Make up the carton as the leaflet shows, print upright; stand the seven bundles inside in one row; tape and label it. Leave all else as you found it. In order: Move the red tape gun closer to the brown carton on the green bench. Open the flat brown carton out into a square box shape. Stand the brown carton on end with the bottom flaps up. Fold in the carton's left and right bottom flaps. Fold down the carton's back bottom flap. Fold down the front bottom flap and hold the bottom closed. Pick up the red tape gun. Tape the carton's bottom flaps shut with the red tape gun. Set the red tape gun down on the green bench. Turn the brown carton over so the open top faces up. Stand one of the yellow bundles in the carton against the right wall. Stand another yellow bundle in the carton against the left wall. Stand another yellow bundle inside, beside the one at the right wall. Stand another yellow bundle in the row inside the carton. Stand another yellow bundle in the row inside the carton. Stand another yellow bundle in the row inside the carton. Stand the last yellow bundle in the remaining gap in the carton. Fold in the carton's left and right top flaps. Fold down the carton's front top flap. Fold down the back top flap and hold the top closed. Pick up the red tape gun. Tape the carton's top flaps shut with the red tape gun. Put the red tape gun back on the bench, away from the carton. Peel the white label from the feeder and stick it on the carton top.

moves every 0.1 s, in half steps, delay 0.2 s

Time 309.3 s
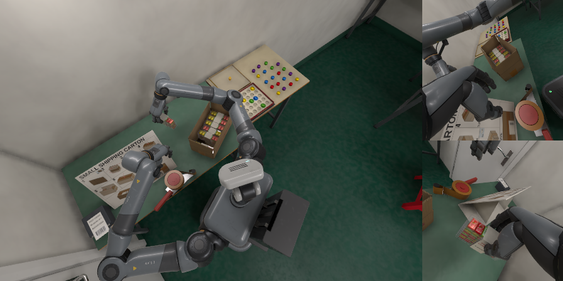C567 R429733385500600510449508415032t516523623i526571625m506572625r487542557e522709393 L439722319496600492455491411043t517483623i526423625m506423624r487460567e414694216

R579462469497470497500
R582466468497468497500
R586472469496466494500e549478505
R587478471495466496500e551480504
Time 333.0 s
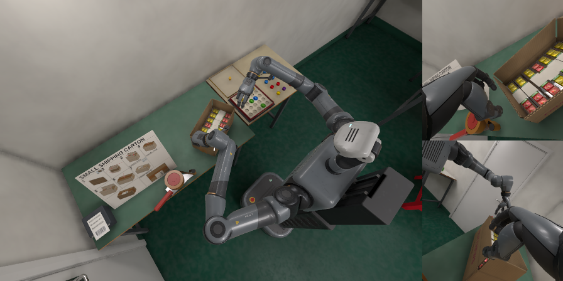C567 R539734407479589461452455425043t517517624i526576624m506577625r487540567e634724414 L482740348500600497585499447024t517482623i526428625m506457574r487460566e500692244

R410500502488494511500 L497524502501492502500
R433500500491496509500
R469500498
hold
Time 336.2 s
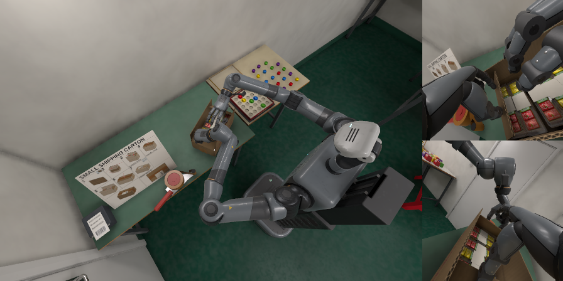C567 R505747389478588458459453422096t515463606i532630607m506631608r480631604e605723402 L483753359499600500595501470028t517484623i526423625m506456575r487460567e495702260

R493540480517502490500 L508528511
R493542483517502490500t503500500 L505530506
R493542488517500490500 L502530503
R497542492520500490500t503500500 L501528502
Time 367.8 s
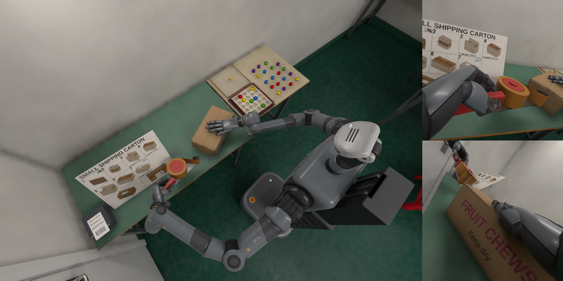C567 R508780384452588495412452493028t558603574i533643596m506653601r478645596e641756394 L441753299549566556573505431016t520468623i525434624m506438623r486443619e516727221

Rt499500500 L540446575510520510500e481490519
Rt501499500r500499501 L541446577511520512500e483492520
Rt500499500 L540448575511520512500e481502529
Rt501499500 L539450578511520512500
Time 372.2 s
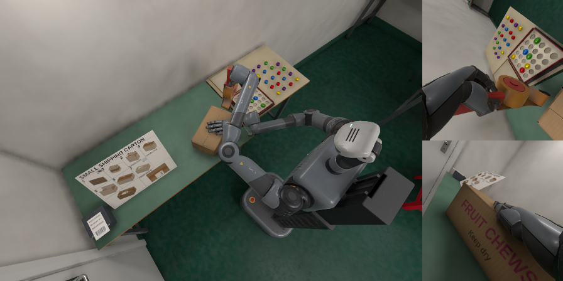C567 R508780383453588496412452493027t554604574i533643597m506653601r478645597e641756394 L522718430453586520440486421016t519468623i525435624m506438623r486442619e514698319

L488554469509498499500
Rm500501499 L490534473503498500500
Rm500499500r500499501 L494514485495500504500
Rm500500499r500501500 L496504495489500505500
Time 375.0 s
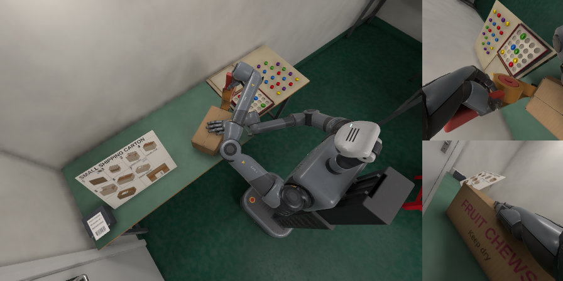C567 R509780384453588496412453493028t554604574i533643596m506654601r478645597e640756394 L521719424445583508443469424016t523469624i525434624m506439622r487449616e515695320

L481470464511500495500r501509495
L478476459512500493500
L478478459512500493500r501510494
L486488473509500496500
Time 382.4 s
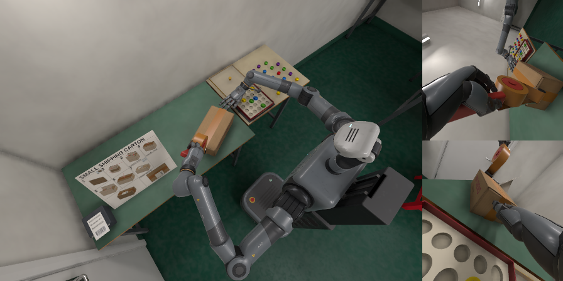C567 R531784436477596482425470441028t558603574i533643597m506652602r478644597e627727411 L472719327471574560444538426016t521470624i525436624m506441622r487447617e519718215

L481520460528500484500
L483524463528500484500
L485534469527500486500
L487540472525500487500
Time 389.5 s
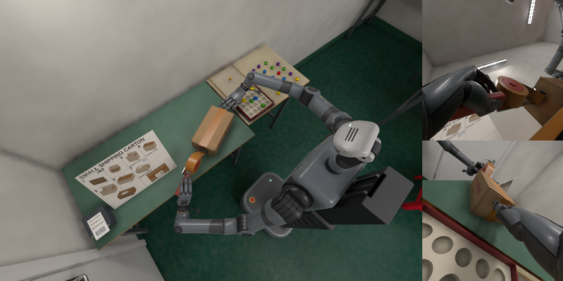C567 R530784434477595481424470442028t558603574i533642598m506652602r478644597e629728411 L461769305494502600478597497016t520471624i525437624m506441622r487447616e537767248

Ri501507487 L504476505
Ri501506488 L502474503
Ri501506490 L502480503
hold
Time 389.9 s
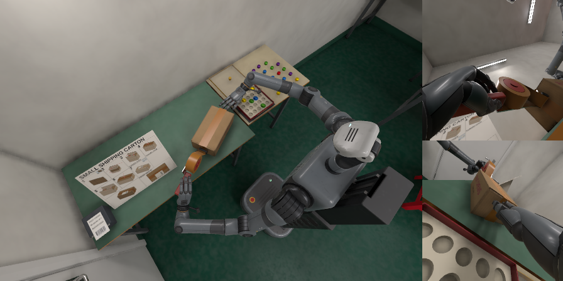C567 R531784434477595482424470442028t558603574i533643594m506652602r478644597e629728411 L461767305494503600478597496016t520471624i525437624m506441622r487446617e538767247

Ri501506493
Ri501506494
Ri501506495
L504494505498500501500
Ri501505495 L506484508489500505500
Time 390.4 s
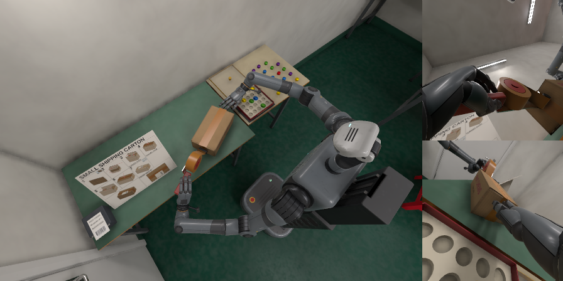C567 R531784434477596482424471442028t558603574i534643592m506652602r478644597e629728411 L461764306494503600478597496016t519471624i525437623m506441622r487445617e538768247

L508462514478502511500
L511438519471502514500
Ri501505495 L515428524467500516500
L518430529469500518500e494476455
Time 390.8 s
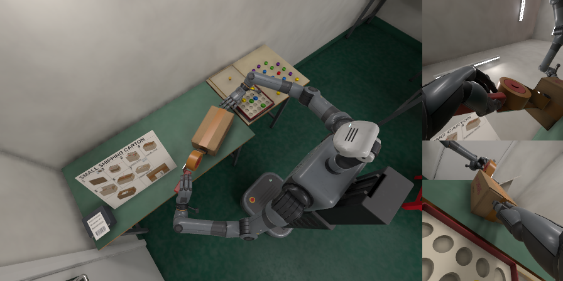C567 R531784434477596482424470442028t558603574i533644594m506652602r478644597e629728411 L462759308494516599471594483016t519471624i525437623m506441622r487445617e539767243

L519434533469500518500
L522436536467500516500
Ri500504495 L523438538469500515500
L522444536472500516500
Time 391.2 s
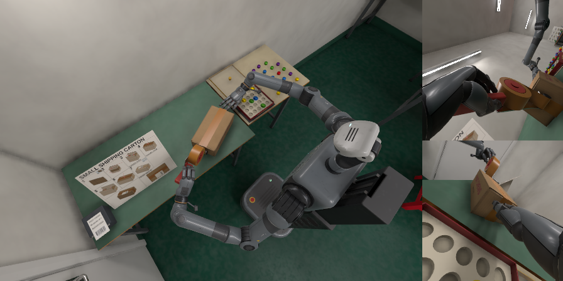C567 R531784435477596482424470442029t558603574i533644596m506652602r478644597e629728411 L465746314490541591459581459016t519471624i525437623m506441622r487445617e538762233

L513464521484500509500
L504486505497500502500
hold
L499498496
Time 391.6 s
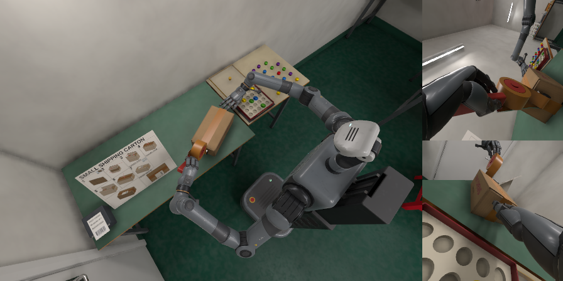C567 R531784434477595482424470442029t558603574i533644596m506652602r478644597e629728411 L469737321486556581452568445016t519471624i525437623m506441622r487445617e532754228

hold
hold
L502494503498500501500
L507490510495500504500
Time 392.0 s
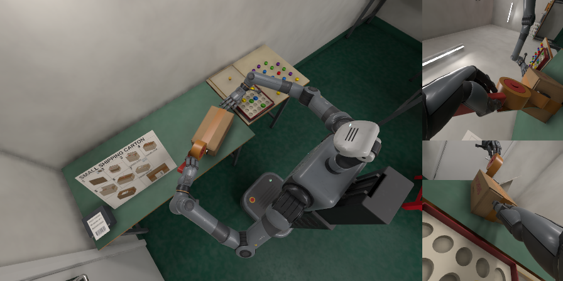C567 R531784434477595482424470442029t558603574i533644596m506652602r478644597e629728411 L468737320486556581452568445016t519471624i525437623m506441622r487445617e532754228

L509488513492500503500
Ri500503494 L509490513492500503500
L507490512492502503500
Ri500504493 L507488512492502503500
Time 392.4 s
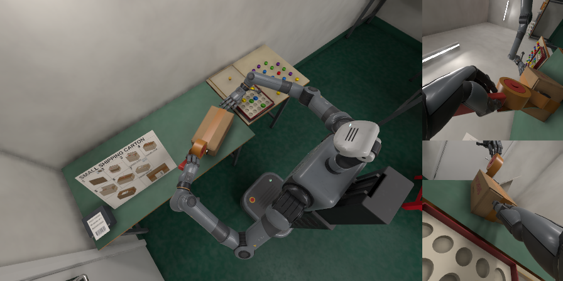C567 R531784434477595482424470442028t558603574i533644596m506652602r478644597e629728411 L469736323484560578451564441016t519471624i525437623m506441622r487445617e531752227

Ri501505492 L509488513492500503500
Ri501507491 L509490513492500503500
Ri500504496 L509490513492500503500
Ri500503497 L508488514494500505500e484476495
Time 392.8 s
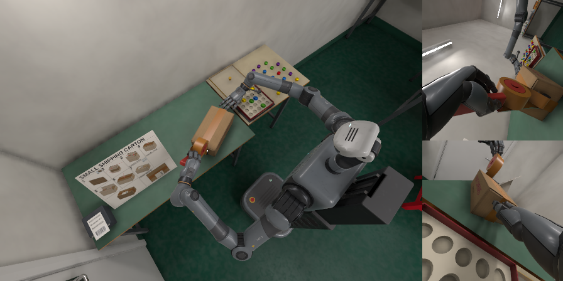C567 R530784434477595482424470442028t558603574i533643594m506652602r478644597e629728411 L471734326482566573448557436016t519471624i525437624m506441622r487445617e528749226

Ri500502498 L507490512492500503500e484476495
L508490511492500503500e484482499
Ri501505494 Le491492501
R498496494i500505495 L502496499
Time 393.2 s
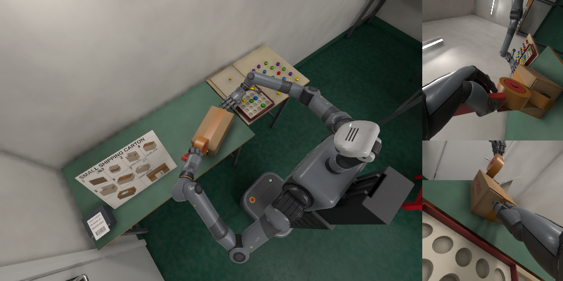C567 R531784434477595482424470442028t558603574i533643595m506652602r478644597e629727411 L473733329480571567446550432016t519471624i525437624m506441622r487445617e524744225

R505490506i500504495 L494496485509502496500
R511480522i500502498 L487496472512502493500
R514472527i500498502 L484496465512500493500
R512464523i500497505 L484496465512500493500
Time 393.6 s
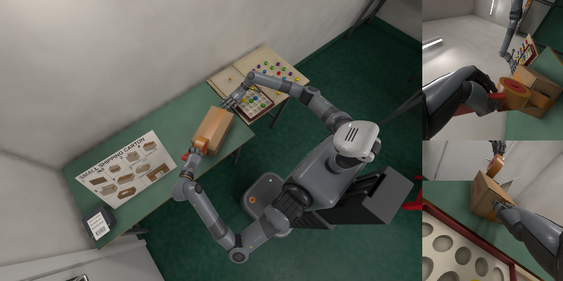C567 R531783435477595482425470441030t558603574i534647591m506652602r478644597e629727411 L472732328481571568446551433016t519471624i525437624m506441622r487445617e523743225

R513460521i500497504 L486494468515500494500
R510458517e506478508 L484490467517500493500
R508458511e509474509 L477478455520500490500
R508460511 L474468447523500488500
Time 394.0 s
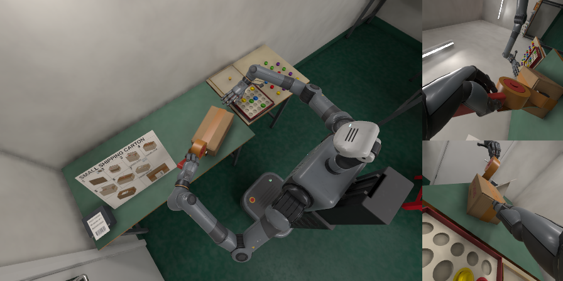C567 R534775440477596482425470441028t558603574i533644596m506652602r478644597e629724413 L469732321484565575449559438016t519471624i525437624m506441622r487445617e527747225

R505476506 L483478463516500491500
hold
hold
R500500500 L503496500
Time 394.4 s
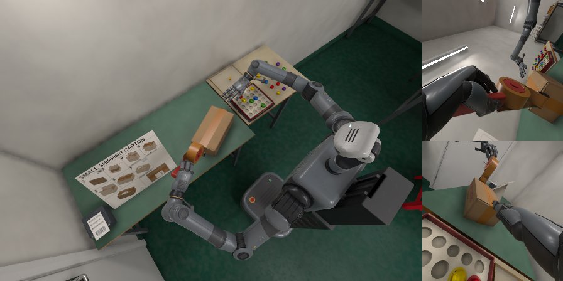C567 R535768442477596482425471441028t558603574i533643596m506652602r478644597e630720414 L464727313488556582453569445016t519471624i525437623m506441622r487445617e528750227

R500494497 L502490499
R502464493 L505464504500498497500
R507432490 L511440512499498491500
R515418479 L519442519493494478500
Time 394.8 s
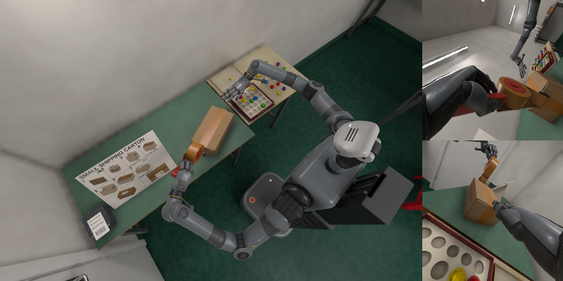C567 R535768442477596482425471441028t558603574i533643596m506652602r478644597e630720414 L464727313488557581453569445016t519471624i525437624m506441622r487445617e528750227

R521420467 L519458523488490467500e487462475
R523424463 L520470525486488461500
R522426462e543468508 L523472528486488461500
R522426462497500500500e541468505 L522470531487488462500
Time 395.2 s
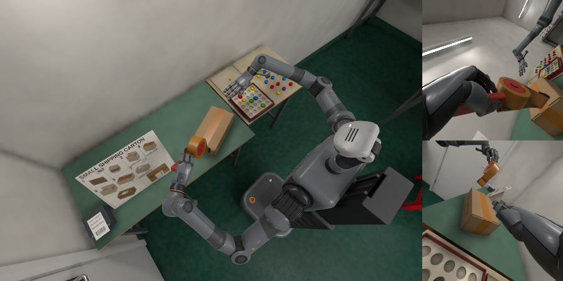C567 R537752438477596483425471441028t558603574i533643596m506652602r478644597e639715417 L467716317493563577466571439016t519471624i525437624m506441622r487445617e524743223

R523424461e535468504 L522470531486488461500
R524426462e536472501 L524470530486488461500
R523424463e530472500 L524470530486488461500
R522426462e527468500 L522470531487488462500
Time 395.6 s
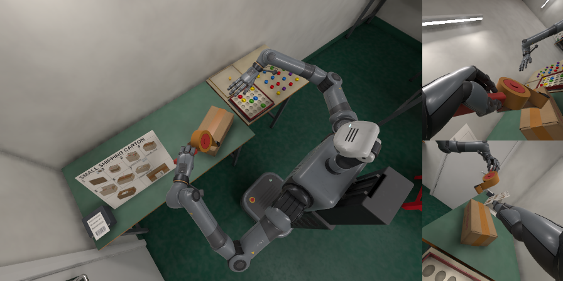C567 R542734429477596482425471441028t558603574i533643596m506652602r478644597e648708418 L473710324509573568496568427016t519471624i525437624m506441622r487446617e521733219

R521432465 L521472529487488462500
R513456478 L521472529486488461500
L522470531486488461500
L522472531486488461500
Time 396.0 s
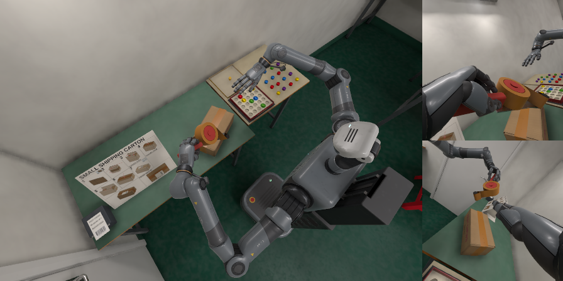C567 R547719421477596482425471441028t558603574i533643596m506652602r478644597e654702418 L478705330525576560521556420016t519471624i525437624m506441622r487446617e518721217

L521472532486488461500
Re501500502 L521472529486488461500e491430509
L523472528488488459500
L523472528489488461500
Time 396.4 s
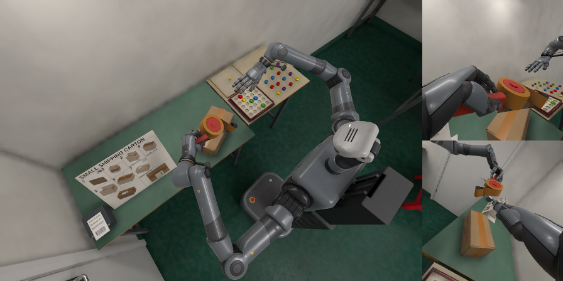C567 R547719421477596482425471441028t558603574i533643596m506652602r478644597e655701418 L484699337542573553541537417016t519471624i525437624m506441622r487446617e514707218

L520474527488488464500
L510482517493492478500
L504492505
hold
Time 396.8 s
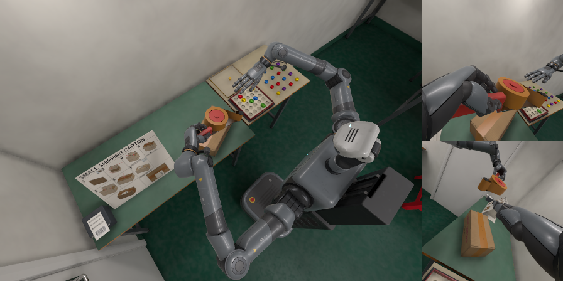C567 R547718421477596482425471441028t558603574i533643596m506652602r478644597e655701418 L488694342555566551555517418016t519471624i525437624m506441622r487446617e514692221

L500498497502500499500
hold
L500498500
B500500504
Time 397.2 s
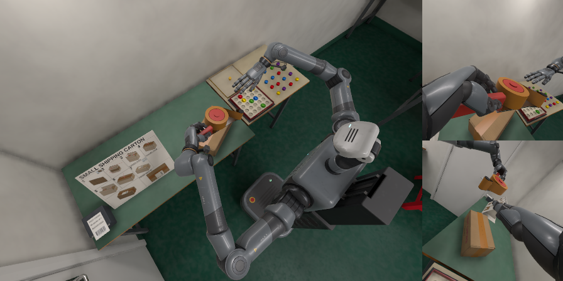C567 R547718421477596482425471441028t558603574i533643596m506652602r478644597e655701418 L489694343557565550556514418016t519471624i525437624m506441622r487446617e514690221

B500500512
B500500523
L499498496 B500500533
R498498497 B500500540
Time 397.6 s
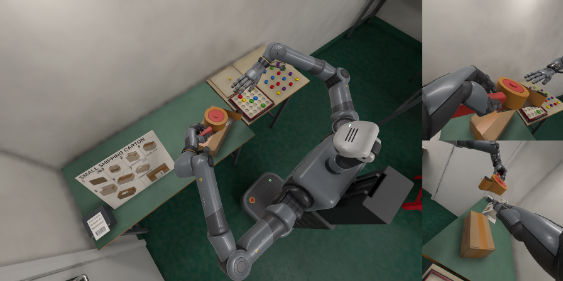C567 R545719419477596481426471440028t558603574i533643596m506652602r478644597e653701418 L488694341556565551558514420016t519471624i525437624m506441622r487446617e514690220

L500498496 B500500547
L501496497 B500500554
R501500497 B500500561
B500500567
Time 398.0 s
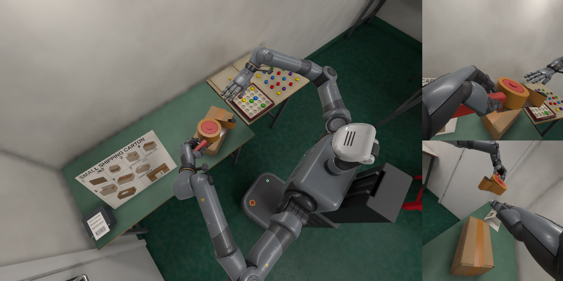C567 R529719408480596478434471431028t558603574i533643596m506652602r478644597e638701421 L482694323549565558567514428016t519471624i525437624m506441622r487446617e523690208

B500500572
B500500576
L501496497 B500500579
R502498500 L501496498 B500500582
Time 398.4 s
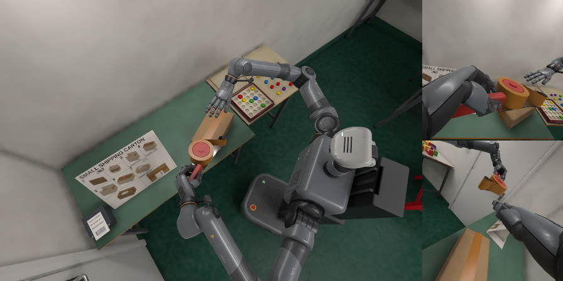C567 R509719390484596475447471420028t558603574i533643596m506652602r478644597e612701421 L479694298538565566579514441016t519471624i525437624m506441622r487446617e542690190

B500500582
B500500583
B500500583
R502498500 B500500581
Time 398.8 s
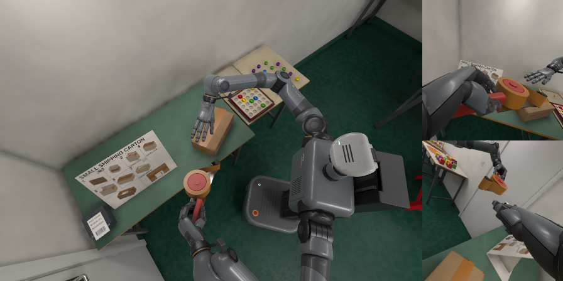C567 R487719356492596472471471409028t558603574i533643596m506652602r478644597e581701415 L483694259519565574592514464016t519471624i525437624m506441622r487446617e568691174

B500500578
B500500573
B500500569
B500500563
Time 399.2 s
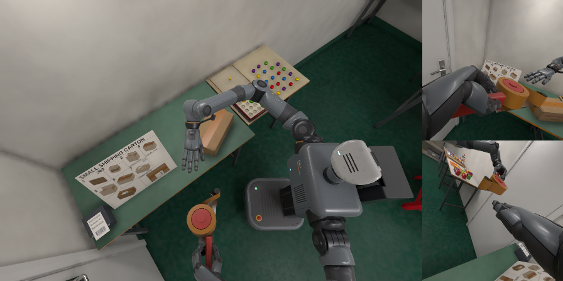C567 R476718326498596471491471405028t558603574i533643596m506652602r478644597e553701402 L493694230503565576598514484016t519471624i525437624m506441622r487446617e598691164

B500500557
R501500503 L501498503 B500500549
B500500542
B500500533
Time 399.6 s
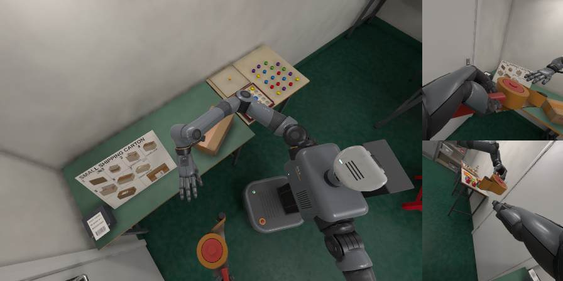C567 R472718294504596471511471405028t558603574i533643596m506652602r478644597e533701386 L509694204486565575599514506016t519471624i525437624m506441622r487446617e623691162

R500498504 L499496502 B500500525
B500500516
R500500504 L498496504
B504500501
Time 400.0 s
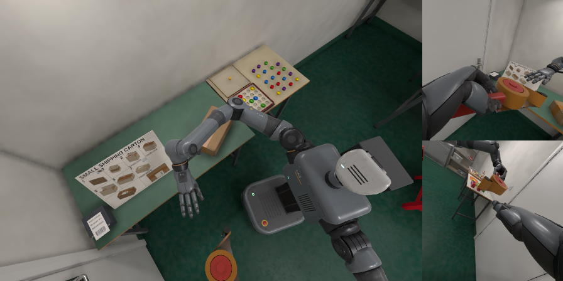C567 R473718280506596472520471407028t558603574i533643596m506652602r478644597e523701376 L517694194479565573598514515016t519471624i525437624m506441622r487446617e637690163

B512500499
B522500500
B532500500
B542500500
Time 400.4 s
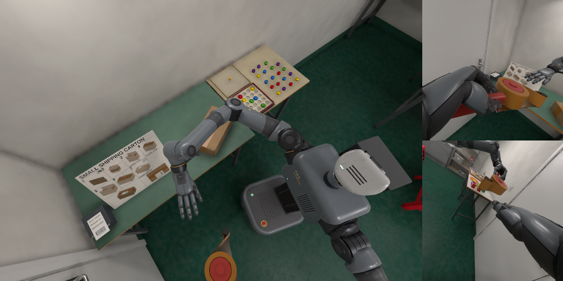C567 R471718279506596471521471407028t558603574i533643596m506652602r478644597e520701374 L516693193479565573598515515016t519471624i525437624m506441622r487446617e636690163

B549500500
B555500500
B561500501
B565500501
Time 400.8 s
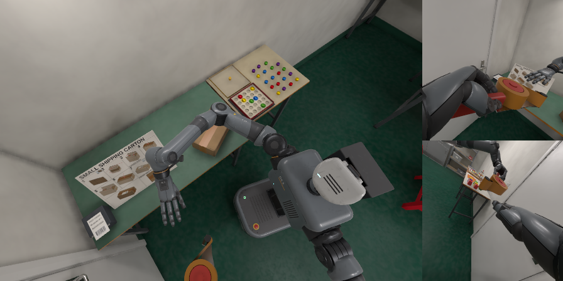C567 R452718272507596471521471407028t558603574i533643596m506652602r478644597e504701369 L497694186479565573598514516016t519471624i525437624m506441622r487446617e620690157

B568500501
B568500500
B567500500
B564500501
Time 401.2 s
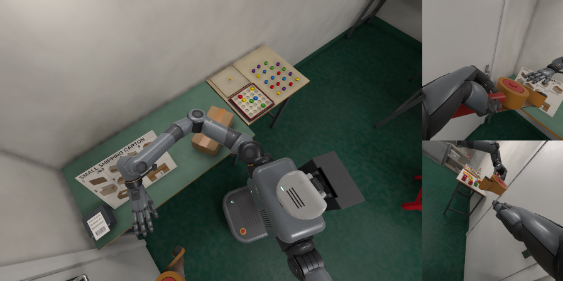C567 R425719263507596472521471407028t558603574i533643596m506652602r478644597e477701360 L470694177479565573598514516016t519471624i525437624m506441622r487446617e594690148

B561500501
B555500501
B548500500
B540500500
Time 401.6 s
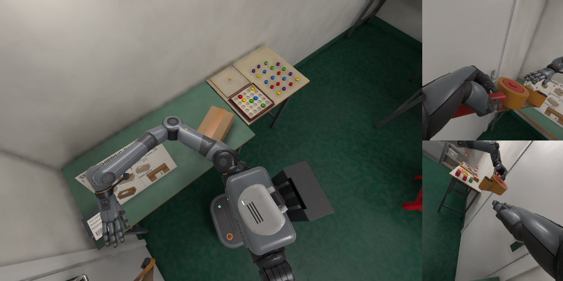C567 R398719253507596472521471407028t558603574i533643596m506652602r478644597e450701350 L444694168479565573598514516016t519471624i525437624m506441622r487446617e568690139

B533500500
B522500500
B512500500
B504500499
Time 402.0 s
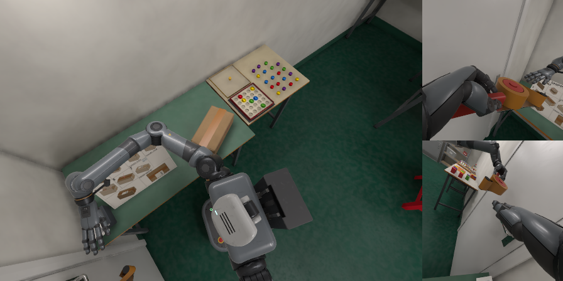C567 R382719248507596472521471407028t558603574i533643596m506652602r478644597e433701344 L428694162479565573598514516016t520471624i525437624m506441622r487446617e550690133

B501500493
B502500485
B504500475
R495502504 L494500503 B506500467
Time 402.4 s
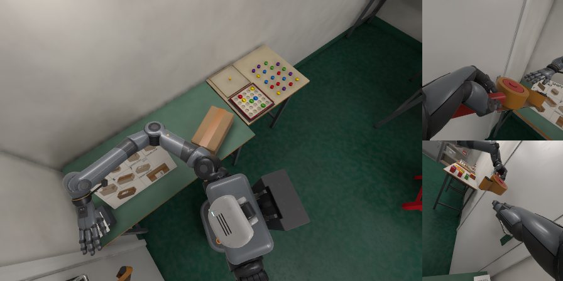C567 R381718249506596472520471407028t558603574i533643596m506652602r478644597e430701344 L426693163479565573598514515016t519471624i525437624m506441622r487446617e547690132

B507500460
B509500453
B510500446
B510500440
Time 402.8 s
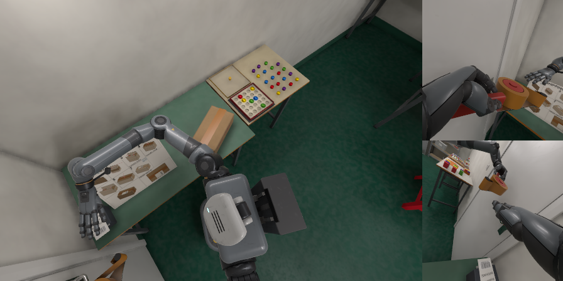C567 R378719264504596471510471405028t558603574i533643596m506652602r478644597e436701352 L413694173487565575599514505016t519471624i525437624m506441622r487446617e533690130

L497498501 B511499435
R501500502 B513499429
R501500504 B513499425
B513499423
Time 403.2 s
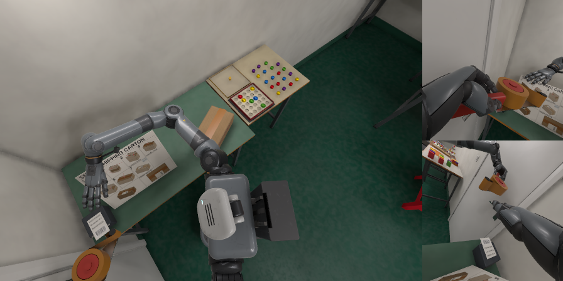C567 R377718291498596471493471405028t558603574i533643596m506652602r478644597e449701366 L394694195501565576598514486016t520471624i525437624m506441622r487446617e506690131

B514499419
B515499417
R502500502500502500500 B515499416
L500498502 B515499417
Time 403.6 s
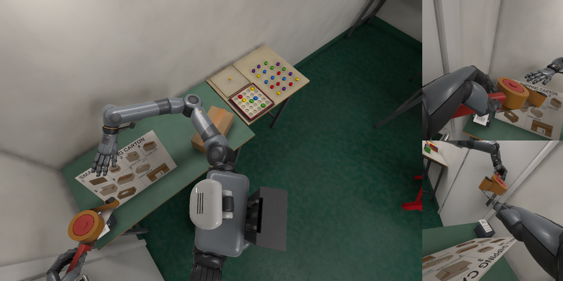C567 R383718325491596472471471409028t558603574i533643596m506652602r478644597e471701381 L377694228519565574592514464016t520471624i525437624m506441622r487446617e471689139

R502498500 L502496502 B515499416
B514499419
B514499421
B513499425
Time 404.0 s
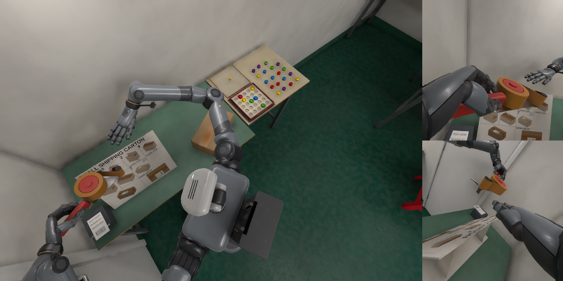C567 R397719358485596475448471420028t558603574i533643596m506652602r478644597e496701391 L368694266537565566580514442016t520471624i525437624m506441622r487446617e436689156

B513499429
L501498497 B512499434
B511499439
B509499446
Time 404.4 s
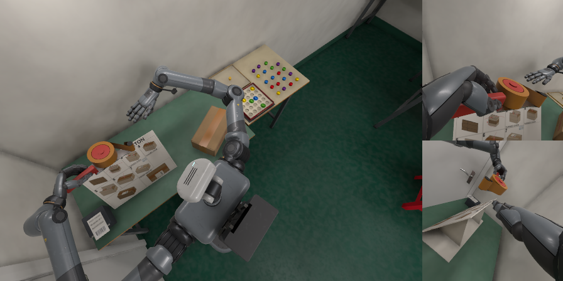C567 R417718385479596479432471433028t558603574i533643596m506652602r478644597e521701393 L367694301551565556565514425016t520471624i525437624m506441622r487446617e409689179

R501498497 B508499452
B507499460
L500496497 B506499467
B505499475
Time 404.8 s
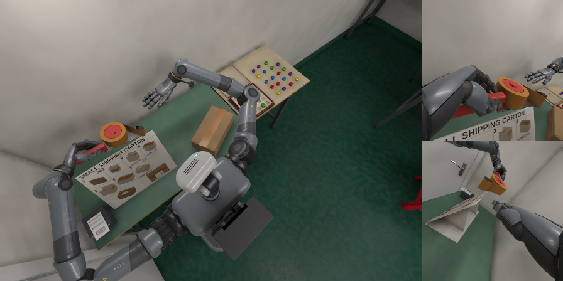C567 R434718400476596483422471445028t558603574i533643596m506652602r478644597e540701392 L372694325559565548552514416016t520471624i525437624m506441622r487446617e393689200

R499498496 L499498496 B504499483
R499498496500498500500 B502500492
L499496496
hold
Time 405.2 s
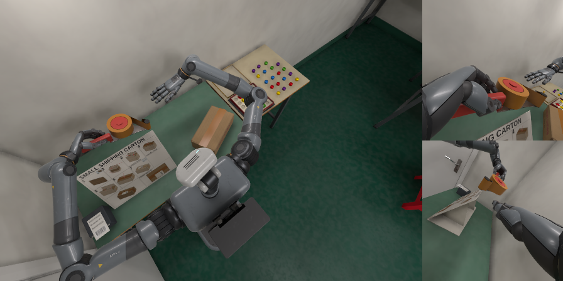C567 R442718406475596484418471451028t558603574i533643596m506652602r478644597e549701390 L375694336562565543546514413016t520471624i525437624m506441622r487446617e386690211

hold
R500500500
hold
hold
